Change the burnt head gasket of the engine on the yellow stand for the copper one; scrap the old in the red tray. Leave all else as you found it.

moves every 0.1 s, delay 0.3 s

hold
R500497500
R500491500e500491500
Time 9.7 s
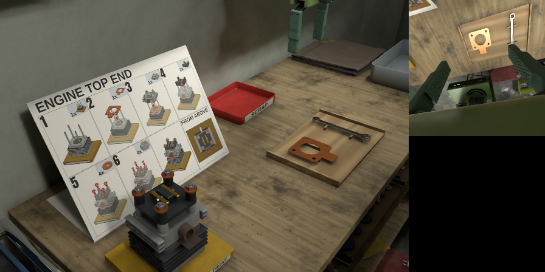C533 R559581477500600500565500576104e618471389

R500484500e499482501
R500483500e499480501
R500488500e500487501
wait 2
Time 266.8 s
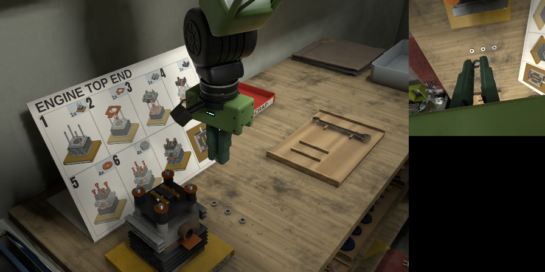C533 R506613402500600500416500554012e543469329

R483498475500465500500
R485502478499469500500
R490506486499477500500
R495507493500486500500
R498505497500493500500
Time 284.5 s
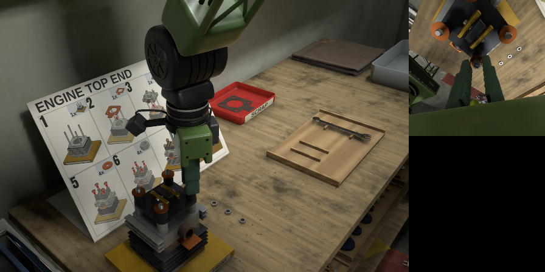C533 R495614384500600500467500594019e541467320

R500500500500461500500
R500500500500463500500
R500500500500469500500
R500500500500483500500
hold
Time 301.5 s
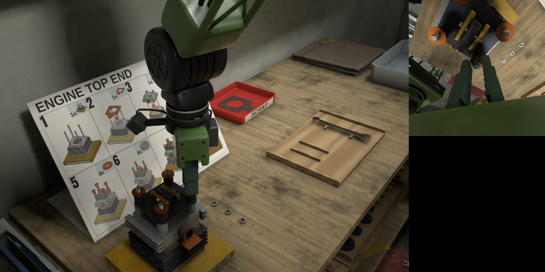C533 R495614385500600500476500597019e541467320

R500500500500460500500
R500500500500462500500
R500500500500465500500
R500500500500475500500
R500500500500489500500
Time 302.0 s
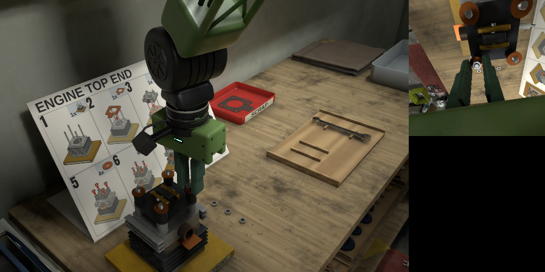C533 R494614385500600500415500553019e540467320

hold
R500500500500500500481
R500500500
hold
hold
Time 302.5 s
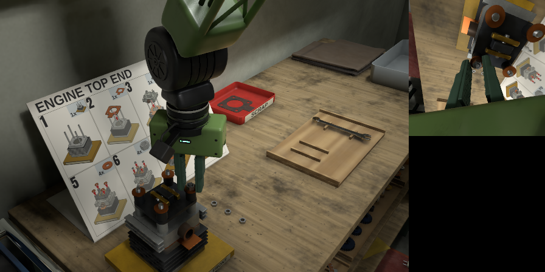C533 R495614385500600500402500519019e541467320

hold
R500500500500511500500
R500500500500527500500
R500500500500537500500
R500500500500540500500
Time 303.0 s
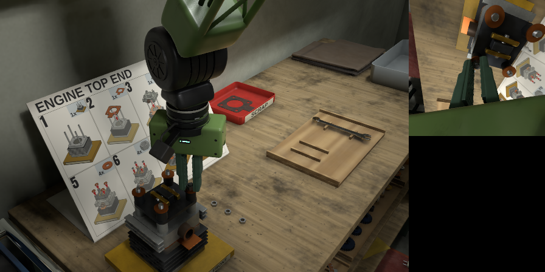C533 R494614384500600500402500519012e541467320

R500500500500540500500
R500500500500540500500
R500500500500540500500
R500500500500541500500
R500500500500541500500
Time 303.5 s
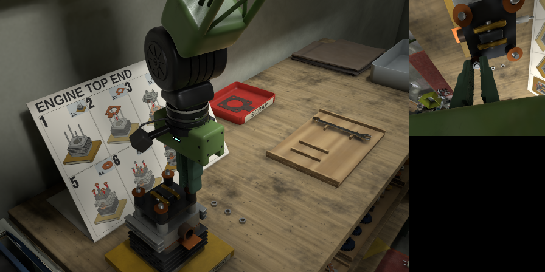C533 R494614385500600500433500574012e541467320

R500500500500540500500
R500500500500540500500
R500500500500540500500
R500500500500540500500
R500500500500540500500
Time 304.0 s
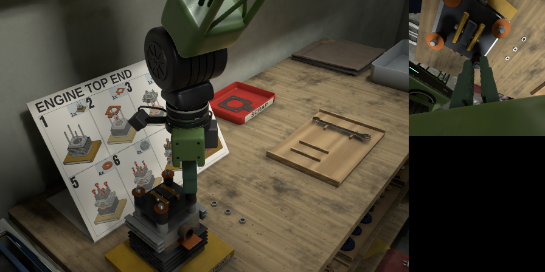C533 R494614385500600500504500600012e541467320

R500500500500540500500
R500500500500540500500
R500500500500541500500
R500500500500541500500
R500500500500540500500
